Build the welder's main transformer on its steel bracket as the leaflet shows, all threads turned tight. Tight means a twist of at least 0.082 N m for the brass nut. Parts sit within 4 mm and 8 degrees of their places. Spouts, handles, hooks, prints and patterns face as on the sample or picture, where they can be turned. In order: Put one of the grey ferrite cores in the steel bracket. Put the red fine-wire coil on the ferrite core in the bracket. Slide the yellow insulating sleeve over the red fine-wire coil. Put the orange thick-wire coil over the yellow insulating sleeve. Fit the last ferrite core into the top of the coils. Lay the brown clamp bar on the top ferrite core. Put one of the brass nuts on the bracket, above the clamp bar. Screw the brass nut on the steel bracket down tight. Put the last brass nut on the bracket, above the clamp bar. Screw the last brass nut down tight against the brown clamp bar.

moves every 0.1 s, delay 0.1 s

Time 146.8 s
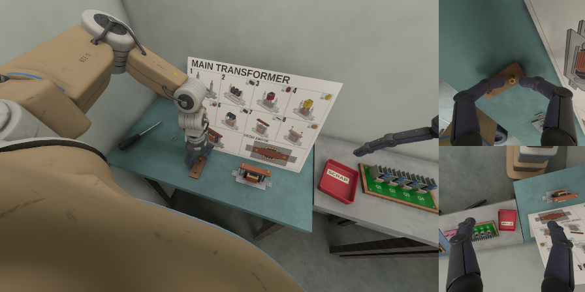C555 R586567287500600500416500554126t500426646i500574647e600486233 L480643336500600500576500565022t500520630i500481631e440539345 E534555

Lt500493500i500505500
hold
Li500505500
Lt500497500i500505500
Lt500498500i500505500
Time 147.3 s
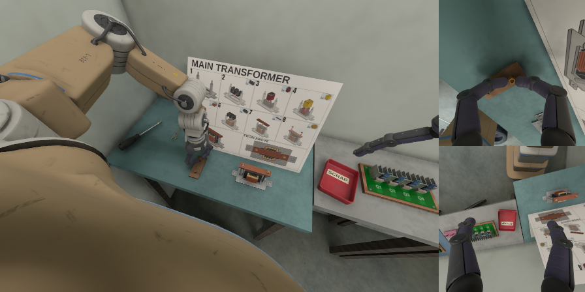C555 R586567287500600500416500554126t500426646i500574647e600486233 L480643336500600500576500565010t500513630i500486631e440539345 E534555

Lt500497500i500505500
Lt500496500i500505500
Lt500500499i500502499
Lt500499497i500505496
hold
Lt500496498i500506497
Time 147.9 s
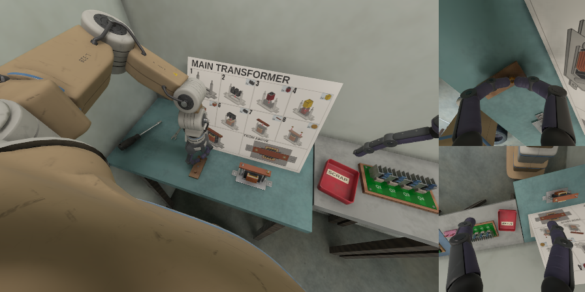C555 R586567287500600500416500554126t500426646i500574647e600486233 L480643336500600500576500565005t500512630i500490630e440539345 E534555

Li500504499
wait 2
Li500505498
hold
L500496499
L500493499
L500490498500499500500
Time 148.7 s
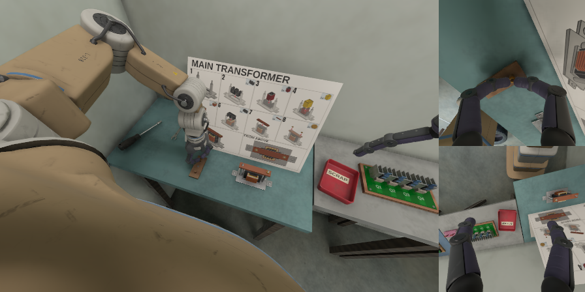C555 R586567287500600500416500554126t500426646i500574647e600486233 L481642336500600500576500565004t500511630i500490630e440539345 E534555

L500487498500495500500
L500481499500482500500
L501476498500468500500
L506475497500460500500
Re499502502 L512477495500457500500e510489500
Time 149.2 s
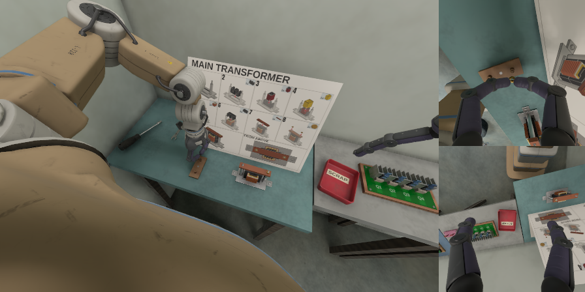C555 R586567287500600500416500554126t500426646i500574647e600486233 L481634336500600500552500586004t500511630i500490631e437535345 E534555

L518481492500456501500e518490501
L522483490500454501500e524492500
L525484489500454500500
L524486489500455500500
L525488489499455500500
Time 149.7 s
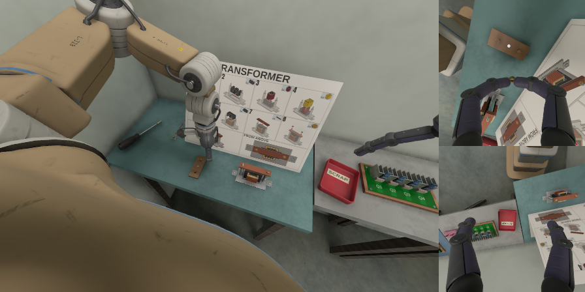C555 R586566287500600500416500554126t500426646i500574647e600486233 L491625332500600500476500597004t500511630i500490631e445530345 E534555

L525490489499455500500e527495496
L526492489500455500500e529491495
L526494489500455500500e528495494
L527495488500454499500e529495492
L527497488500454499500e527497492
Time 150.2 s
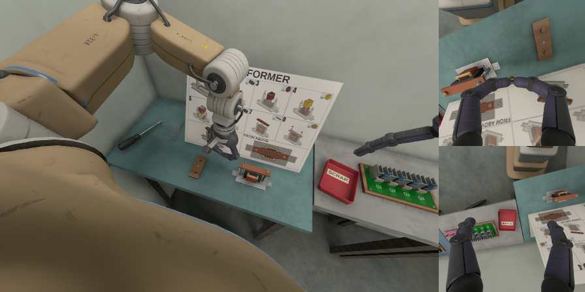C555 R586567287500600500416500554126t500426646i500574647e600486233 L504621327500600500414500551004t500511630i500490631e459527343 E534555

L528497489500454499500e527500491
L526499489500456500500e527505490
L524500489500459500500e526501489
L522502490500463499500e522501490
L514504494500476499500
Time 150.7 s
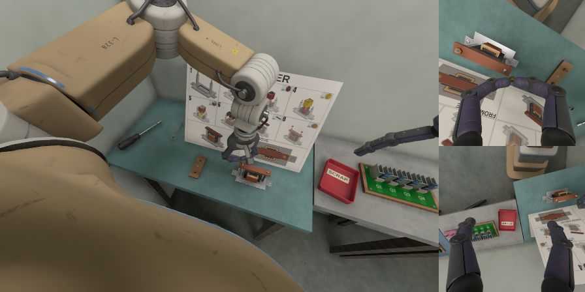C555 R586566287500600500416500554126t500426646i500574647e600486233 L518621322500600500403500476004t500511630i500490631e473527339 E534555

L505506497500488500500
L500504499
hold
hold
hold
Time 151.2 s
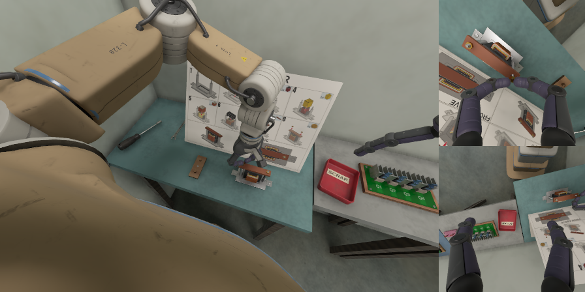C555 R586567287500600500416500554126t500426646i500574647e600486233 L521623321500600500408500461004t500511630i500490631e477529337 E534555

hold
hold
hold
L498499499
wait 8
L499500500
L499502501
L499502500
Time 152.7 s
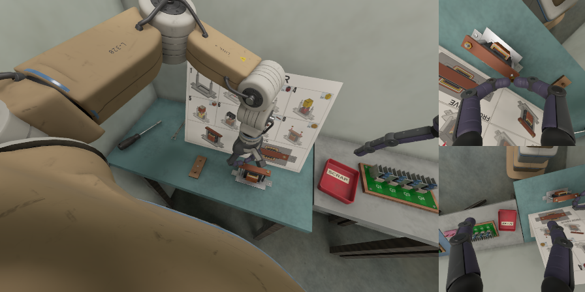C555 R586567287500600500416500554126t500426646i500574647e600486233 L521624321500600500408500461004t500511630i500490631e476529337 E534555

L500502499
L500502499
L499502499
L499502499
L499502499
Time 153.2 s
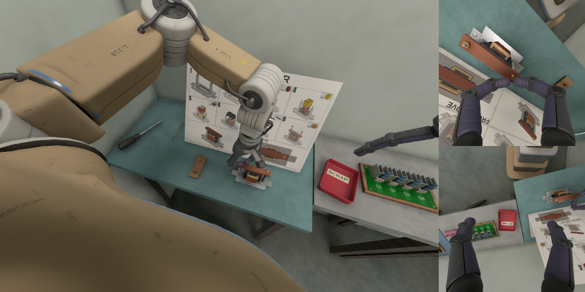C555 R586567287500600500416500554126t500426646i500574647e600486233 L521625322500600500408500461004t500511630i500490631e476530337 E534555

hold
hold
hold
L499499499500513500500
L499499499500528500500
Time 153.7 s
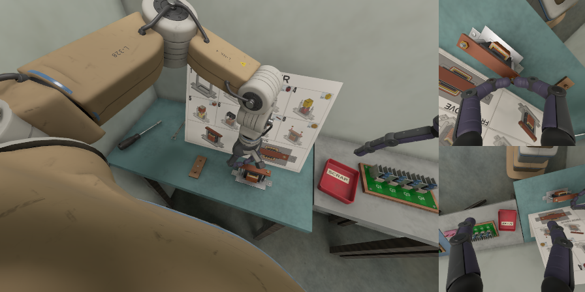C555 R586567287500600500416500554126t500426646i500574647e600486233 L521626322500600500408500461004t500511630i500491630e477531337 E534555

L499499499500542500500
L499499499500550500500e504490497
L499499499500555500500
L499499499500557500500
L499499499500557500500e504489496
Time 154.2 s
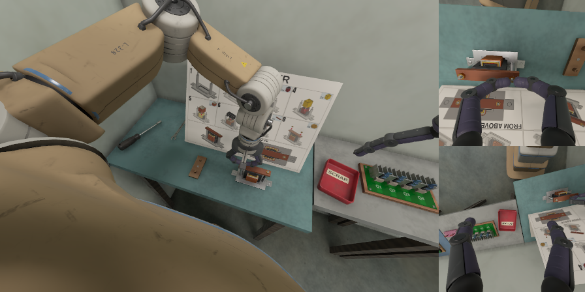C555 R586567287500600500416500554126t500426646i500574647e600486233 L521626322500600500405500532004t500511630i500490630e478527336 E534555

L499499499500556500500
L499499499500555500500
L499499499500556500500
L499499500501556499500e506489494
L499499500500556499500e504492496
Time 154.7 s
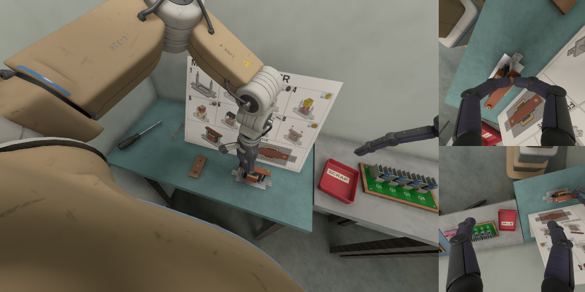C555 R586566287500600500416500554126t500426646i500574647e600486233 L521626322500600500477500597004t500511630i500490630e480522334 E534555

L499499500500557500500e502496498
L499499500501556500500t500498499i500506497e502502499
L499499500501556500500
L499499500500555500500e501503500
L499499500500557500500
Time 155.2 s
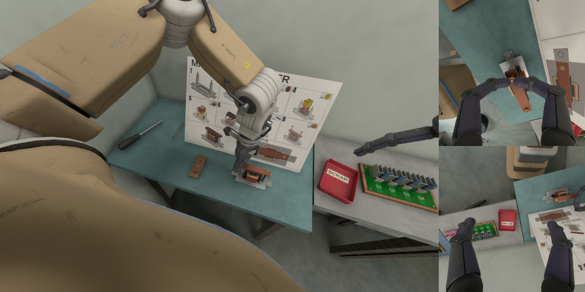C555 R586567287500600500416500554126t500426646i500574647e600486234 L520626322500600500569500573004t500511630i500490631e481519333 E534555

L499499500500557499500e499503501
L500499499500556499500e500501500
L500499499500555500500e500503501
L500499499500557500500
L500499499500557500500e501502500
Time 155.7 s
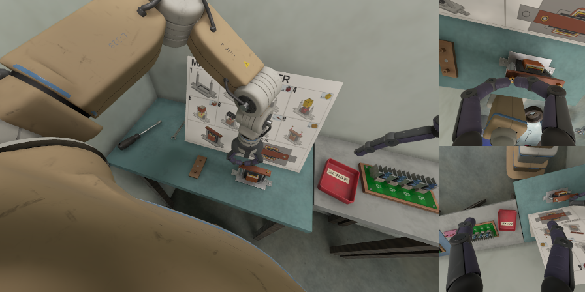C555 R586567287500600500416500554126t500426646i500574647e600486234 L520626322500600500598500482004t500511630i500490631e481519333 E534555

L500499499500557500500e501503500
L500499499500556500500e500504501
L500499499500556499500i500506496
L500499499500554499500i500505497
L499499498500547500500t500499500i500502499
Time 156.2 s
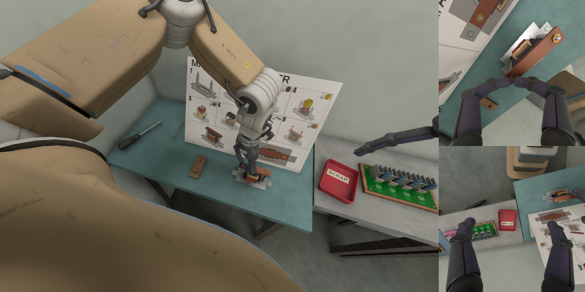C555 R586567287500600500416500554126t500426646i500574647e600486233 L520626322500600500537500407004t500511630i500490631e481519333 E534555

L499499498500537500500t500501500i500499500
L499499498500522500500t500503500i500496500
Lt500506500i500495500
Lt500504500i500495500
hold
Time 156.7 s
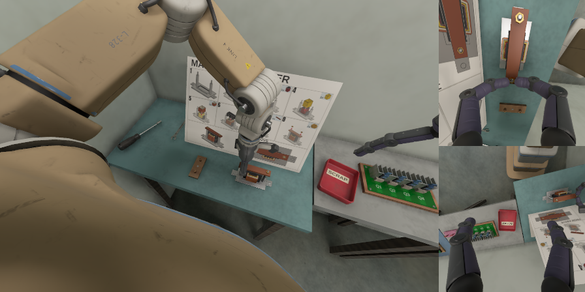C555 R586567287500600500416500554126t500426646i500574647e600486233 L520626322500600500484500401009t500514630i500488630e482517331 E534555

L499499500500497500500
L499499500500486500500
L499499499500473500500
L499499499500458500500
L499499499500449500500
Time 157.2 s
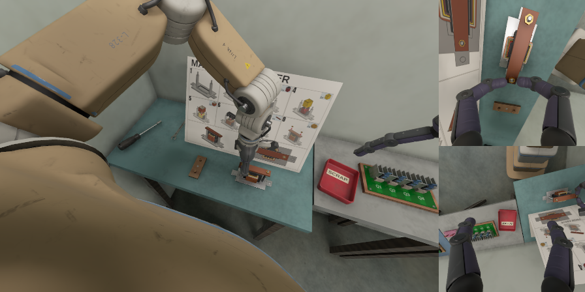C555 R586567287500600500416500554126t500426646i500574647e600486233 L520627322500600500503500400015t500516630i500484631e482518332 E534555

L499499499500445500500
L499499499500443500500
L499499500500442500500
L499499500500443500500
L499499499500443500500
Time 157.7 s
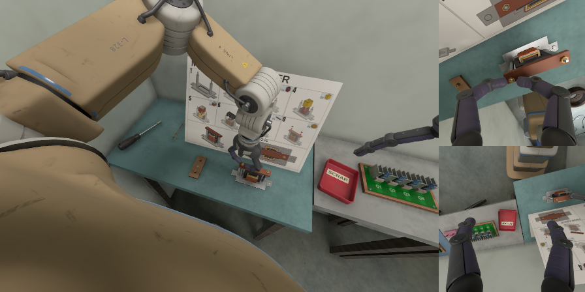C555 R586567287500600500416500554126t500426646i500574647e600486233 L520627322500600500584500446015t500516630i500484631e479524335 E534555

L499499498500442500500
L499499499500443500500
L499499499500444500500e499508501
L499499499500443500500
L500498499500444500500
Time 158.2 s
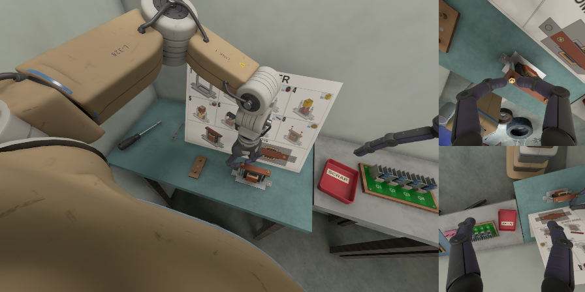C555 R586567287500600500416500554126t500426646i500574647e600486233 L520627322500600500590500544015t500516630i500484631e476530337 E534555

L500498499500442500500
Re499501502 L499499499500442500500e501503500
L499499499500443500500
L499499499500444500500e501500500
Re499501502 L499499499499443500500e501500499
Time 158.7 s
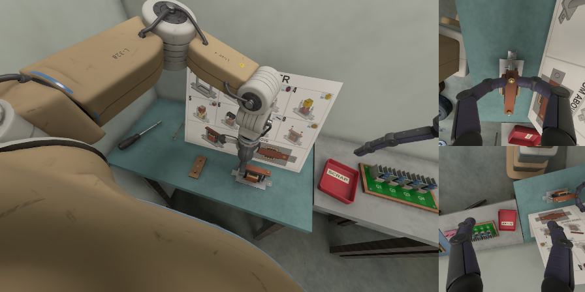C555 R586567287500600500416500554126t500426646i500574647e600486233 L520627322500600500511499599015t500516630i500484631e476533338 E534555

Re499501503 L499499499499442500500e501500499
L499499499500443500500e501500500
L499499499500444500500
Re499501502 L499498499500442500500e501499499
L499499499500443500500
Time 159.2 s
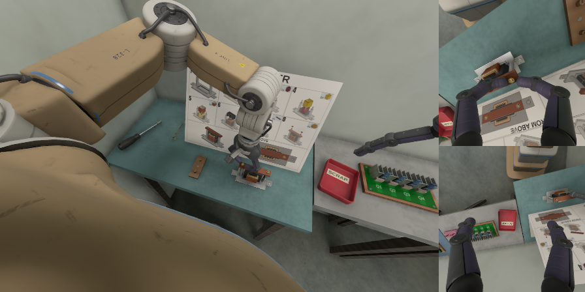C555 R586567287500600500416500554126t500426646i500574647e600486233 L520627322500600500421500561015t500516630i500484631e476533338 E534555

L499499499500442500500e501498500
L499499499500444500500t500494500i500505500e501499500
L499498499500452500500
L500498499500463500500i500505500
L499499499500479500500t500496500i500505500
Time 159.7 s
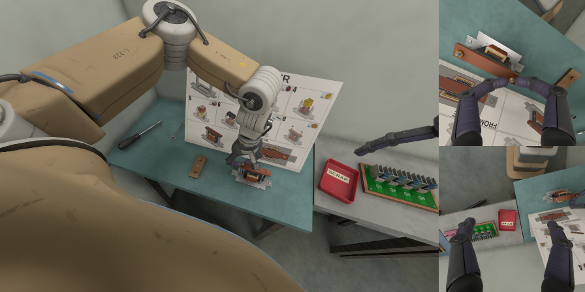C555 R586566287500600500416500554126t500426646i500574647e600486233 L520626322500600500405500469008t500512630i500487631e476533338 E534555

L499499499500492499500t500502500i500505500
Lt500500499i500502499
L499500499500500500500t500498497i500505496
hold
Lt500496498i500505497
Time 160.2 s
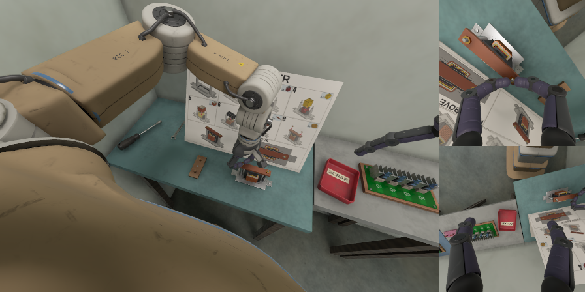C555 R586566287500600500416500554126t500426646i500574647e600486233 L520626322500600500412500452004t500511630i500490631e475534338 E534555

Lt500497499
hold
L499499499500507500500i500506498
L499499499500520500500e503493498
L499499499500535500500
L499499499500548500500
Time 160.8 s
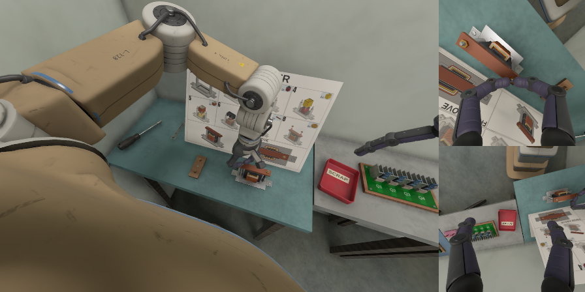C555 R586566287500600500416500554126t500426646i500574647e600486233 L520626322500600500407500463004t500511630i500490630e476533338 E534555

L499499499500555500500
L499499499500557500500
L499499499501558500500e506489496
L499499499501557500500
L499500499500556500500t500496498i500507497
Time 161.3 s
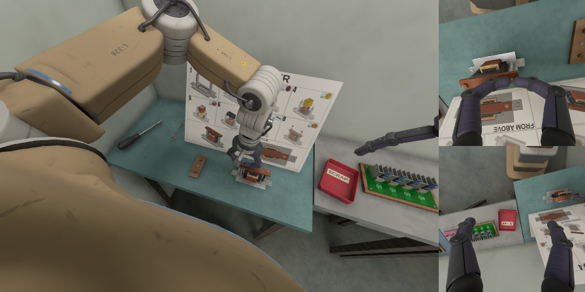C555 R586566287500600500416500554126t500426646i500574647e600486233 L520626322500600500415500553004t500511630i500490631e477528337 E534555

L498500499500558500500e504489496
L498499499500557500500t500495497i500508495
L499499499500557500500
L499499499500558500500t500494496i500510494
L499499499500558500500
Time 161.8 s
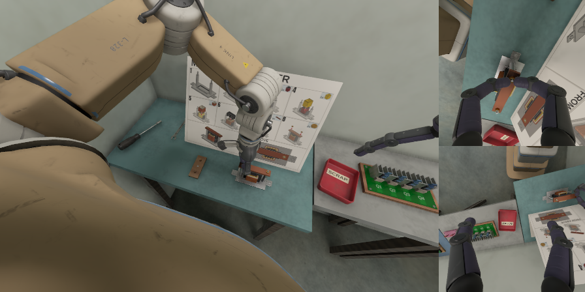C555 R586567287500600500416500554126t500426646i500574647e600486233 L520627322500600500499500600004t500511630i500490631e480523334 E534555

L499499500500558500500t500493496i500511494
L499499500500558500500t500492496i500512493e502497498
L499499499500558499500e499501501
L499499499500557499500
L499499499500557500500e501502500
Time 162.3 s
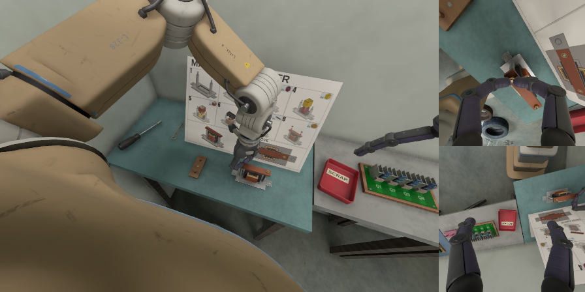C555 R586567287500600500416500554126t500426646i500574647e600486234 L520626322500600500585500552004t500511630i500490631e481520333 E534555

L499499499501558500500
L499500499500558500500e500504501
L499499499500557500500
L499499499500557500500e500504501
L499499499500558499500
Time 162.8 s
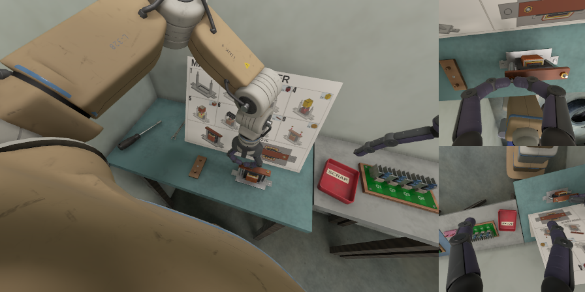C555 R586567287500600500416500554126t500426646i500574647e600486233 L520627322500600500589500455004t500510630i500490631e481519333 E534555

L499499499500557499500e499503501
L499499499500557500500
L499499499500552500500t500496498i500507497
L499500499500545500500t500500499i500501500
L499499499500530500500t500502500i500498500
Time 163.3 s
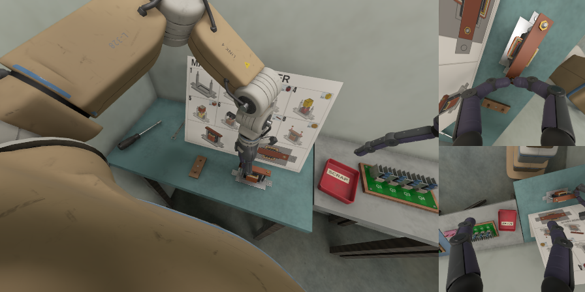C555 R586566287500600500416500554126t500426646i500574647e600486233 L520626322500600500511500401004t500510630i500490631e481518332 E534555

L499499499500514500500t500505500i500495500
Lt500506500i500494500
Lt500504500
hold
L499499499500492500500
